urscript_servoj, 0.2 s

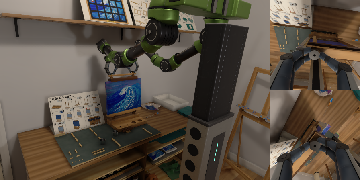R joints -6 48 70 22 -91 153, 728 -114 458, -15 0 -99, -75 -65 11, 18, tips 0 -20 144, 12 15 145, -12 15 145. L joints -4 57 51 42 -106 111, 729 104 458, -14 0 -99, 2 -100 -1, 19, tips 0 19 144, 12 -18 146, -12 -17 146. Torso joints 805. Base. Camera -545 857 773, 75 -59 -29, -61 -79 6
servoj([-0.0976, 0.8358, 1.2209, 0.3880, -1.5933, 2.6682]) # right
rq_move(218) # right
set_thumb([0.000, -0.020, 0.144]) # right
set_index([0.012, 0.015, 0.145]) # right
set_middle([-0.012, 0.015, 0.145]) # right
servoj([-0.0706, 0.9961, 0.8851, 0.7341, -1.8471, 1.9372]) # left
rq_move(217) # left
set_thumb([0.000, 0.019, 0.144]) # left
set_index([0.012, -0.018, 0.146]) # left
set_middle([-0.012, -0.017, 0.146]) # left
set_torso([0.805])
set_base([0.000, 0.000, 0.0000])

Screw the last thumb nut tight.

servoj([-0.1161, 0.8163, 1.2670, 0.2680, -1.5618, 2.8293]) # right
rq_move(243) # right
servoj([-0.0710, 1.0568, 0.7591, 0.7567, -1.9131, 1.7619]) # left
rq_move(219) # left
set_thumb([0.000, 0.020, 0.144]) # left
set_base([0.000, 0.000, 0.0001])
